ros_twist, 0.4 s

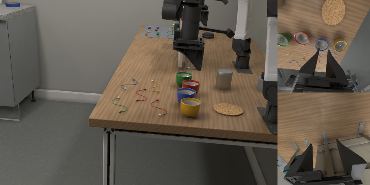R 245 -453 179, 0 4 -100, 2 100 4, 75. L 311 227 143, 2 1 -100, 2 100 2, 26. Camera 408 1344 465, 9 -93 -36, -99 -11 4

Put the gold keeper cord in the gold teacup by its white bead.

right_twist: {linear: {x: 0.000, y: 0.000, z: 0.000}, angular: {x: 0.00, y: 0.00, z: 0.00}}
right_gripper: {position: 0.075}
left_twist: {linear: {x: 0.128, y: -0.181, z: -0.028}, angular: {x: -0.01, y: -0.16, z: -0.17}}
left_gripper: {position: 0.026}
